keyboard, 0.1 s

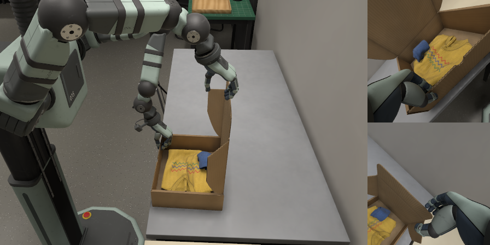R 93 468 728, -16 98 15, 98 17 -7, 39, tips 13 13 104, 18 65 105, 3 66 105, -10 67 103. L -91 856 909, -19 98 -9, -98 -18 6, 0, tips 12 -32 104, 16 -42 105, 4 -43 105, -10 -43 103. Base. Camera 1702, 0 63 78, 100 0 0

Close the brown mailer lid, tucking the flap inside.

R> x1 L> d2 s1
